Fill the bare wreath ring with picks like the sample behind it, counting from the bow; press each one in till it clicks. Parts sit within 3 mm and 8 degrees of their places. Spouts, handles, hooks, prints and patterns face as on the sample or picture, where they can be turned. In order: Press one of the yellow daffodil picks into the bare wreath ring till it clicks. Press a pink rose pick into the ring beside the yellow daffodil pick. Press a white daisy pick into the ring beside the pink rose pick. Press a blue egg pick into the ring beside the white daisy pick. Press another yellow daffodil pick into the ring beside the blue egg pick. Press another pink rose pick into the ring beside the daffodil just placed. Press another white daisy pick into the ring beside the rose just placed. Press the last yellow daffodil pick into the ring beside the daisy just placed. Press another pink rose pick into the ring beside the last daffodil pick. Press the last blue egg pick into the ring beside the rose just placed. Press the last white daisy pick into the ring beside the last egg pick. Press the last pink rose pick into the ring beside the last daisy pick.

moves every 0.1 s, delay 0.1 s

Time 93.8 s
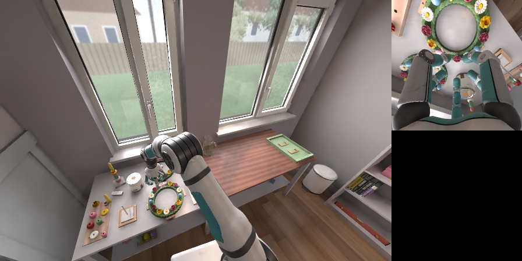C535 R435695381500600500400500491050t500467647i531490646m520527646r481527646l469490646e491571320

hold
hold
hold
hold
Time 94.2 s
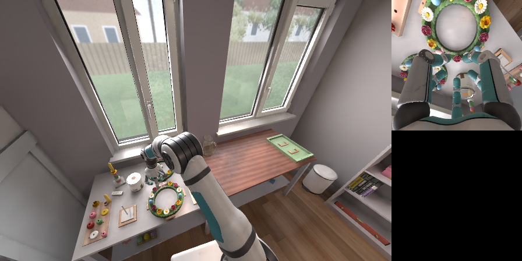C535 R435695381500600500400500491050t500467647i531490646m520527646r481527646l469490646e491571320

done
